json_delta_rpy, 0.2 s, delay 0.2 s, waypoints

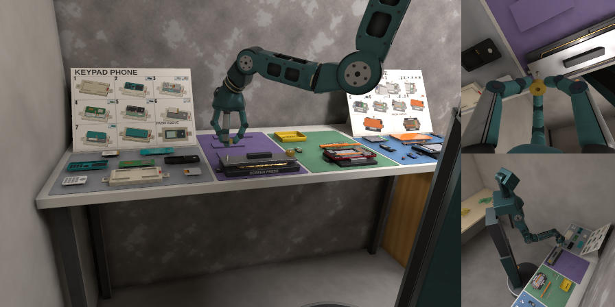R 472 -21 902, -1 1 -100, -98 19 1, 25, tips 0 -21 152, 18 10 152, -18 10 152. Base. Camera 82 758 1198, 41 -84 -36, -89 -45 3

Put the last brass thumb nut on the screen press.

{"arm": {"position": {"x": -0.4, "y": 1.0, "z": -27.5}, "grip": 0.07, "thumb": {"thumb_x": 0.0, "thumb_y": 4.3, "thumb_z": -1.8}, "index": {"index_x": -4.2, "index_y": -4.1, "index_z": -2.0}, "middle": {"middle_x": 5.3, "middle_y": -5.2, "middle_z": -3.2}}, "base": {"forward": -0.9, "left": 0.0, "turn_left": 0.0}}
